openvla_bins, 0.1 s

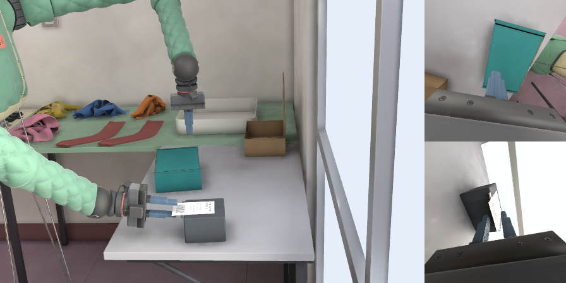R -108 182 1525, 100 8 3, 9 -94 -32, 25. L -76 -43 1875, 5 94 33, -100 6 -4, 0. Base. Camera 736, -5 -95 -32

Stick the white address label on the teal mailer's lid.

128 128 128 128 128 128 0 128 128 128 128 128 128 2 128 128 128
